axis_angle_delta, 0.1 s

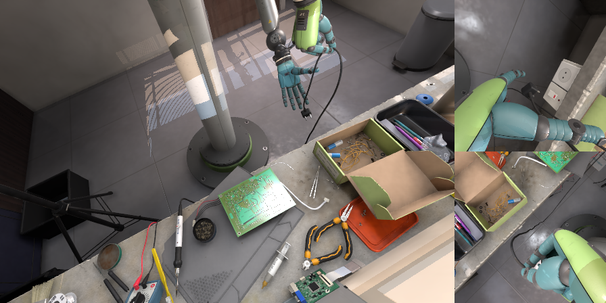R 429 161 792, 34 65 -68, 7 -74 -67, 0, tips 16 42 124, 17 51 126, 7 45 63, -10 43 56, -22 42 51. L 358 173 579, 79 -61 -9, -12 -29 95, 96, tips 87 14 97, 33 -135 105, 4 -153 102, -22 -137 106, -47 -115 92. Camera 651 -344 1150, -48 25 -84, 68 71 -18

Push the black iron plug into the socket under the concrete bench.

right position: 0.0 0.0 0.0; thumb: 0.4 3.1 -1.6; index: 0.6 -3.1 -1.7; middle: 0.0 0.0 0.0; ring: 0.0 -0.1 0.0; little: 0.0 0.0 0.0
left position: 0.9 -0.6 0.2; rotation: -0.63 -0.52 0.58 1.7; thumb: 0.0 0.0 0.1; index: 0.0 -0.1 0.0; middle: 0.0 0.0 0.0; ring: 0.0 0.0 0.0
